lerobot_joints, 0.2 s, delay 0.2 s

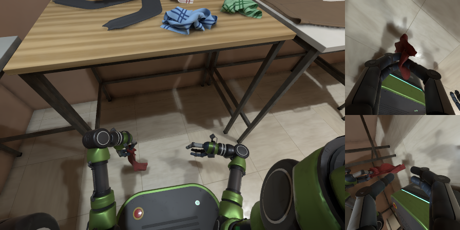R joints 32 -15 101 94 -101 86, 396 -158 281, 30 76 -57, -21 -53 -82, 34, tips 0 -26 145, 12 25 147, -12 25 147. L joints 1 -7 127 35 -96 130, 422 164 324, 0 0 -100, 51 -86 0, 0, tips 0 8 143, 12 -8 145, -12 -9 145. Torso joints 47. Base. Head -9 54. Camera 103 -11 1043, 57 -9 -81, -15 -99 0
{"right_j1.pos": 31.8, "right_j2.pos": -15.3, "right_j3.pos": 100.6, "right_j4.pos": 94.3, "right_j5.pos": -100.7, "right_j6.pos": 86.1, "right_grip.pos": 27, "right_thumb_x.pos": 0.0, "right_thumb_y.pos": -25.9, "right_thumb_z.pos": 145.5, "right_index_x.pos": 11.5, "right_index_y.pos": 25.2, "right_index_z.pos": 146.7, "right_middle_x.pos": -11.5, "right_middle_y.pos": 25.2, "right_middle_z.pos": 146.7, "left_j1.pos": 1.1, "left_j2.pos": -7.4, "left_j3.pos": 126.7, "left_j4.pos": 34.6, "left_j5.pos": -95.7, "left_j6.pos": 130.3, "left_grip.pos": 0, "left_thumb_x.pos": 0.0, "left_thumb_y.pos": 8.2, "left_thumb_z.pos": 143.0, "left_index_x.pos": 11.5, "left_index_y.pos": -8.1, "left_index_z.pos": 145.0, "left_middle_x.pos": -11.5, "left_middle_y.pos": -8.5, "left_middle_z.pos": 145.3, "t1.pos": 46.8, "forward.pos": 0.0, "left.pos": 0.0, "turn_left.pos": 0.0, "pan.pos": -8.7, "tilt.pos": 54.5}

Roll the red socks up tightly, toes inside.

{"right_j1.pos": 31.8, "right_j2.pos": -15.3, "right_j3.pos": 100.6, "right_j4.pos": 94.3, "right_j5.pos": -100.7, "right_j6.pos": 86.1, "right_grip.pos": 27, "right_thumb_x.pos": 0.0, "right_thumb_y.pos": -26.1, "right_thumb_z.pos": 145.1, "right_index_x.pos": 11.5, "right_index_y.pos": 25.4, "right_index_z.pos": 146.6, "right_middle_x.pos": -11.5, "right_middle_y.pos": 24.9, "right_middle_z.pos": 146.7, "left_j1.pos": 1.1, "left_j2.pos": -7.4, "left_j3.pos": 126.7, "left_j4.pos": 34.6, "left_j5.pos": -95.7, "left_j6.pos": 130.3, "left_grip.pos": 0, "left_thumb_x.pos": 0.0, "left_thumb_y.pos": -2.7, "left_thumb_z.pos": 138.0, "left_index_x.pos": 11.5, "left_index_y.pos": -0.7, "left_index_z.pos": 141.7, "left_middle_x.pos": -11.5, "left_middle_y.pos": 1.3, "left_middle_z.pos": 141.2, "t1.pos": 46.8, "forward.pos": -10.9, "left.pos": 0.0, "turn_left.pos": 0.0, "pan.pos": -8.7, "tilt.pos": 54.4}
